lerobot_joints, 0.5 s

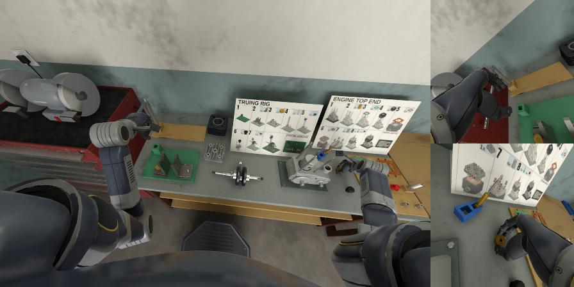R joints 69 46 -59 44 32 -39 13, 493 -618 19, 0 0 -100, 77 -64 0, 22, tips 15 28 124, 24 66 126, 6 66 125, -10 40 58, -21 40 53. L joints 49 15 -28 123 9 -85 1, 463 334 257, 22 7 -97, -94 -26 -23, 46, tips 15 -16 125, 23 -77 126, 7 -78 125, -10 -40 66, -22 -39 60. Torso joints 660. Base. Camera 104 7 730, 56 6 -82, 11 -99 0
{"right_j1.pos": 69.5, "right_j2.pos": 46.3, "right_j3.pos": -59.4, "right_j4.pos": 43.7, "right_j5.pos": 31.9, "right_j6.pos": -39.4, "right_j7.pos": 12.9, "right_grip.pos": 23, "right_thumb_x.pos": 14.9, "right_thumb_y.pos": 28.3, "right_thumb_z.pos": 124.0, "right_index_x.pos": 23.7, "right_index_y.pos": 65.5, "right_index_z.pos": 125.6, "right_middle_x.pos": 5.6, "right_middle_y.pos": 65.6, "right_middle_z.pos": 125.0, "right_ring_x.pos": -9.5, "right_ring_y.pos": 40.1, "right_ring_z.pos": 58.3, "right_little_x.pos": -21.3, "right_little_y.pos": 40.1, "right_little_z.pos": 53.1, "left_j1.pos": 48.8, "left_j2.pos": 14.8, "left_j3.pos": -28.4, "left_j4.pos": 122.5, "left_j5.pos": 8.7, "left_j6.pos": -84.8, "left_j7.pos": 0.5, "left_grip.pos": 48, "left_thumb_x.pos": 15.1, "left_thumb_y.pos": -16.3, "left_thumb_z.pos": 124.6, "left_index_x.pos": 23.4, "left_index_y.pos": -77.2, "left_index_z.pos": 125.6, "left_middle_x.pos": 6.5, "left_middle_y.pos": -77.8, "left_middle_z.pos": 125.4, "left_ring_x.pos": -9.8, "left_ring_y.pos": -40.0, "left_ring_z.pos": 65.9, "left_little_x.pos": -21.5, "left_little_y.pos": -38.7, "left_little_z.pos": 59.9, "t1.pos": 660.3, "forward.pos": 0.0, "left.pos": 0.0, "turn_left.pos": 0.0}

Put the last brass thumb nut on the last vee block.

{"right_j1.pos": 71.6, "right_j2.pos": 47.4, "right_j3.pos": -60.9, "right_j4.pos": 56.3, "right_j5.pos": 28.2, "right_j6.pos": -50.1, "right_j7.pos": 19.9, "right_grip.pos": 8, "right_thumb_x.pos": 16.8, "right_thumb_y.pos": 43.2, "right_thumb_z.pos": 120.1, "right_index_x.pos": 22.3, "right_index_y.pos": 56.5, "right_index_z.pos": 123.2, "right_middle_x.pos": 6.4, "right_middle_y.pos": 59.8, "right_middle_z.pos": 122.7, "right_ring_x.pos": -10.5, "right_ring_y.pos": 41.6, "right_ring_z.pos": 56.4, "right_little_x.pos": -21.2, "right_little_y.pos": 40.7, "right_little_z.pos": 52.1, "left_j1.pos": 48.8, "left_j2.pos": 15.0, "left_j3.pos": -28.4, "left_j4.pos": 122.5, "left_j5.pos": 8.8, "left_j6.pos": -85.0, "left_j7.pos": 0.6, "left_grip.pos": 48, "left_thumb_x.pos": 15.2, "left_thumb_y.pos": -16.1, "left_thumb_z.pos": 124.6, "left_index_x.pos": 23.4, "left_index_y.pos": -77.3, "left_index_z.pos": 125.6, "left_middle_x.pos": 6.8, "left_middle_y.pos": -78.0, "left_middle_z.pos": 125.3, "left_ring_x.pos": -9.9, "left_ring_y.pos": -40.0, "left_ring_z.pos": 65.7, "left_little_x.pos": -21.3, "left_little_y.pos": -38.6, "left_little_z.pos": 60.0, "t1.pos": 659.5, "forward.pos": 0.1, "left.pos": 0.0, "turn_left.pos": 0.0}
